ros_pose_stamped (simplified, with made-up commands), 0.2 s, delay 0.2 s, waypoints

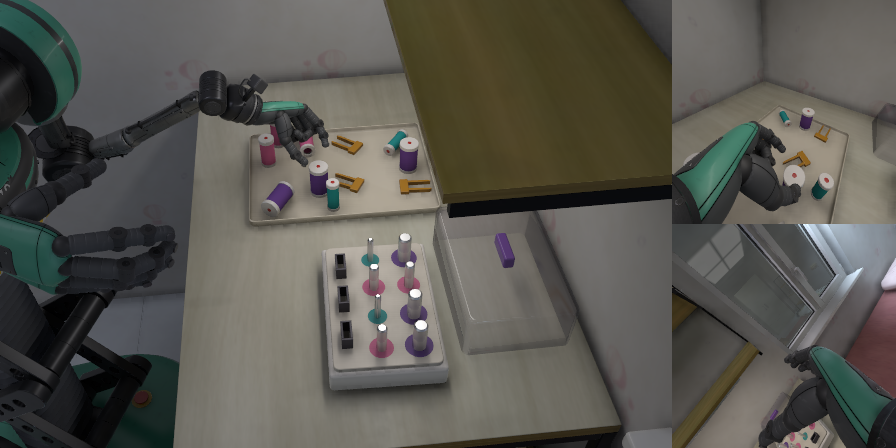R 466 -158 506, 51 84 -16, 84 -53 -10, 96, tips 15 -12 123, 21 106 124, 4 106 125, -13 107 122, -28 104 102. L 448 427 98, 60 -22 -77, -34 -94 0, 33, tips 15 -14 124, 15 -80 125, 6 -43 74, -10 -40 66, -21 -39 60. Base. Camera 790 -550 946, -21 67 -71, 96 27 -3
right_pose: {position: {x: 0.4659, y: -0.1576, z: 0.5063}, orientation: {x: -0.682, y: -0.339, z: -0.548, w: 0.346}}
right_gripper: {position: 0.0960}
right_thumb: {thumb_x: 0.0149, thumb_y: -0.0120, thumb_z: 0.1231}
right_index: {index_x: 0.0211, index_y: 0.1056, index_z: 0.1242}
right_middle: {middle_x: 0.0039, middle_y: 0.1063, middle_z: 0.1253}
right_ring: {ring_x: -0.0126, ring_y: 0.1067, ring_z: 0.1216}
right_little: {little_x: -0.0281, little_y: 0.1044, little_z: 0.1022}
left_pose: {position: {x: 0.4482, y: 0.4271, z: 0.0980}, orientation: {x: 0.926, y: -0.165, z: 0.334, w: 0.058}}
left_gripper: {position: 0.0331}
left_thumb: {thumb_x: 0.0147, thumb_y: -0.0136, thumb_z: 0.1241}
left_index: {index_x: 0.0150, index_y: -0.0798, index_z: 0.1254}
left_middle: {middle_x: 0.0062, middle_y: -0.0435, middle_z: 0.0741}
left_ring: {ring_x: -0.0102, ring_y: -0.0405, ring_z: 0.0662}
left_little: {little_x: -0.0215, little_y: -0.0392, little_z: 0.0598}
base: {forward: 0.0000, left: 0.0000, turn_left: 0.000}

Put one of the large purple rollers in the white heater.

right_pose: {position: {x: 0.4659, y: -0.1579, z: 0.5063}, orientation: {x: -0.682, y: -0.339, z: -0.548, w: 0.346}}
left_pose: {position: {x: 0.4507, y: 0.4251, z: 0.0920}, orientation: {x: 0.926, y: -0.165, z: 0.334, w: 0.059}}
left_gripper: {position: 0.0329}
left_thumb: {thumb_x: 0.0153, thumb_y: -0.0136, thumb_z: 0.1243}
left_index: {index_x: 0.0155, index_y: -0.0794, index_z: 0.1251}
left_middle: {middle_x: 0.0059, middle_y: -0.0435, middle_z: 0.0740}
left_ring: {ring_x: -0.0102, ring_y: -0.0405, ring_z: 0.0654}
left_little: {little_x: -0.0213, little_y: -0.0394, little_z: 0.0599}
base: {forward: -0.0001, left: -0.0005, turn_left: -0.001}
